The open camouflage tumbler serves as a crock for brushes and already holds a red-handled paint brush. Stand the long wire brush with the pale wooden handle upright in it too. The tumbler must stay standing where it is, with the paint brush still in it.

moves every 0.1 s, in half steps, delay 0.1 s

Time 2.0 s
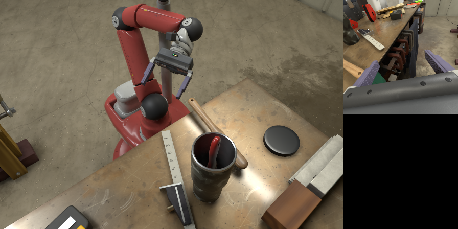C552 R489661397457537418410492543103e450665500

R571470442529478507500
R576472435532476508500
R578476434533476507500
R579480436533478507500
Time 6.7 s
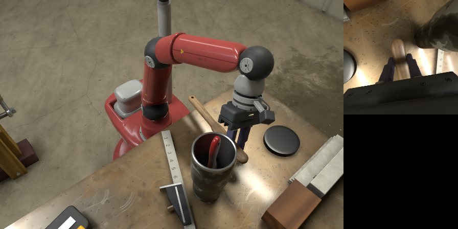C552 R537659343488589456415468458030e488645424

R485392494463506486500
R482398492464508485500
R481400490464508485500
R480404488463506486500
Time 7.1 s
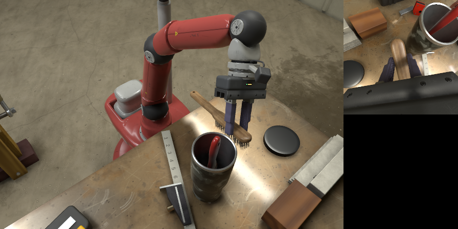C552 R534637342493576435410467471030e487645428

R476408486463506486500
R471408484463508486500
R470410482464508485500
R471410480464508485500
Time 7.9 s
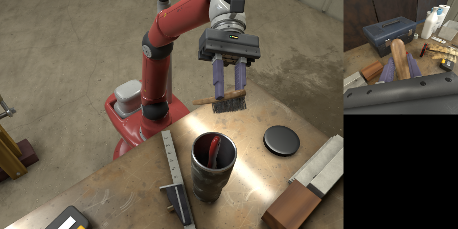C552 R524600335496535406403477496030e486644432

R463416482463508486500
R464420481464508485500
R464422481464506484500
R464428481462506485500
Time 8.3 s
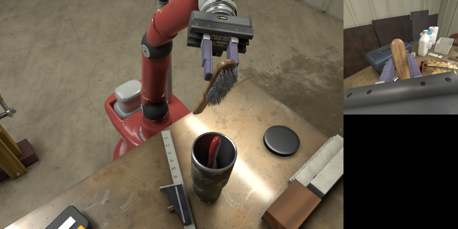C552 R517583331493511401401487506030e485644432

R467436482463506486500
R473448485467506486500
R477460488473506488500
R484476491479504491500
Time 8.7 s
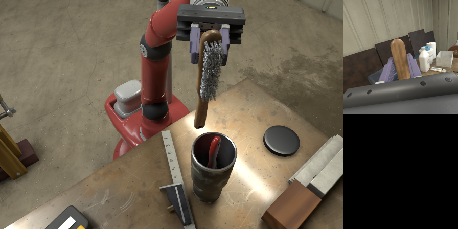C552 R511570327489486402401500511030e484644431

R488486495484502493500
R493492499
hold
hold
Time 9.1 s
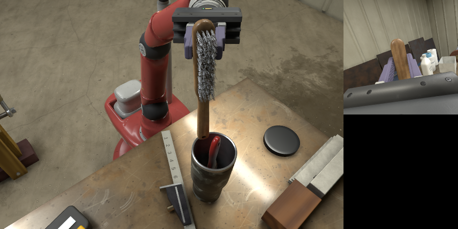C552 R509566326486476404401506513030e484644432

hold
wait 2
R494496501
R492496502
hold
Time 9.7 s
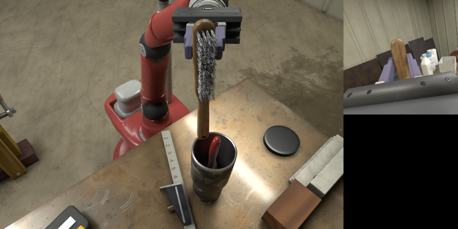C552 R509566326486476404401506513030e484644432

hold
hold
R501512497494500494500
R504530495490500490500
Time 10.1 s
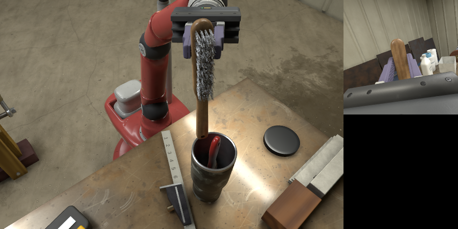C552 R509566326486476404401507513030e484644432

R508546493491498489500
R506554494492496490500
R502562495496494493500
R501568497498494496500
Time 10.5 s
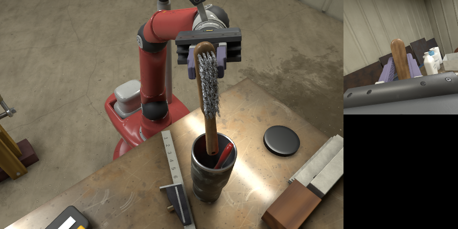C552 R511576324486471406402515510030e482643440

R500570500501494502500
R501572497505494504500e499502544
R500572496508494507500
R504572495509492509500
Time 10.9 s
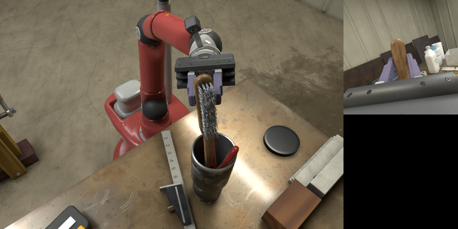C552 R511591324490472405401513506030e480643450

R506572494509492511500
R507570492508492510500
R508564493508494507500
R506556494506494503500
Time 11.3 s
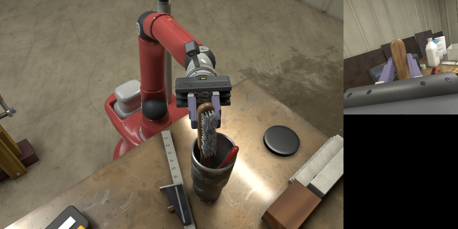C552 R513606322498477403400506501030e480643456

R504544498504496503500
R499534498501496502500
R497524499
R497516499499498498500
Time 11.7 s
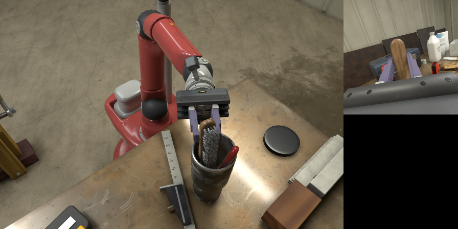C552 R514615322501479402400504498030e480644458

hold
hold
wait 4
R499500498
hold
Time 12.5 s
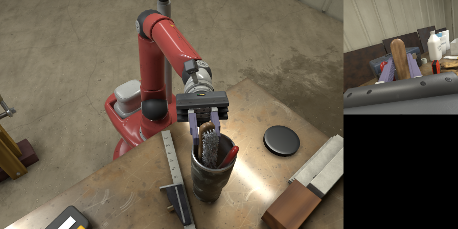C552 R514616322501479402400504498030e479644458

hold
hold
R496498500500500500525
hold
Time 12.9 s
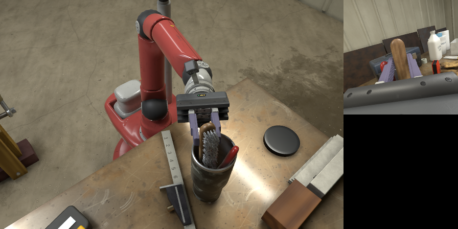C552 R514617322501479402400504498030e479644458

hold
hold
R499500503500500500505
R499498519
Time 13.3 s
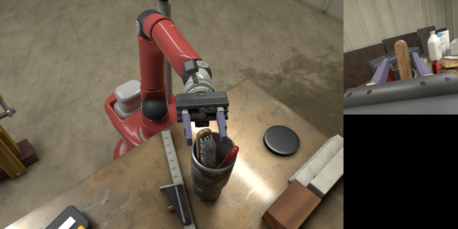C552 R514616322502479402400504498055e479644458

R497496540500500500540
R497488568500500500540
R497482589500500500536e482516571
R497470598e468520570
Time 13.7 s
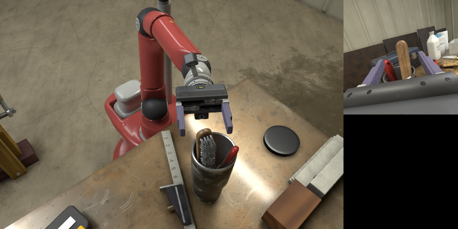C552 R514616329502479402400504498088e479645465

R494466592e464520559
R495468569
R496476546
R497488520
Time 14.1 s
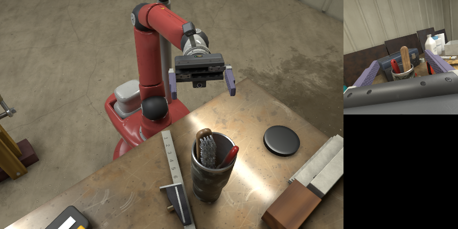C552 R514609348502479402400504497110e473649478

hold
hold
hold
hold
hold
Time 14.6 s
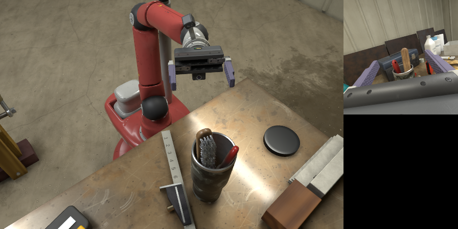C552 R514608351501479402400504498110e472649479

R501500497
hold
hold
hold
hold
